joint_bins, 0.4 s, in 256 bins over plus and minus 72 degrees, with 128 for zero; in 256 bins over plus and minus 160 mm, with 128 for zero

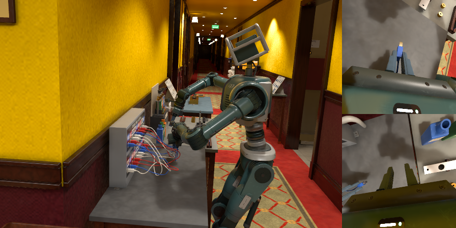R joints 104 64 -119 118 70 -62 59, 459 -285 160, 34 0 -94, 1 -100 0, 30. L joints 54 25 -83 101 60 -43 2, 409 -85 74, 14 -69 -71, -95 -29 9, 13. Torso joints 442. Base. Camera 283 1740 645, 9 -98 -20, -99 -10 4

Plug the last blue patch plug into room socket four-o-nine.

128 128 128 128 128 128 128 68 130 134 147 148 135 114 175 0 128 128 128 128
